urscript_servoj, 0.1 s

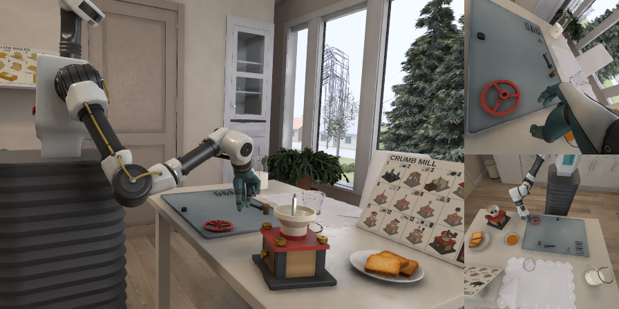R joints 19 31 104 50 -89 -33, 486 -320 851, -2 -8 -100, 72 69 -7, 49, tips 15 15 124, 24 79 125, 6 79 125, -10 40 66, -21 39 60. Torso joints 327. Base. Camera -38 -1205 1143, 47 87 -12, 88 -47 3
servoj([0.3254, 0.5371, 1.8216, 0.8806, -1.5560, -0.5713])
rq_move(126)
set_thumb([0.015, 0.015, 0.124])
set_index([0.024, 0.079, 0.125])
set_middle([0.006, 0.079, 0.125])
set_ring([-0.010, 0.040, 0.066])
set_little([-0.021, 0.039, 0.060])
set_torso([0.327])
set_base([0.000, 0.000, 0.0000])

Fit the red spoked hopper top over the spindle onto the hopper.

servoj([0.2148, 0.5102, 1.9521, 0.9162, -1.5371, -0.5672])
rq_move(125)
set_little([-0.021, 0.039, 0.059])
set_base([0.000, 0.000, -0.0001])
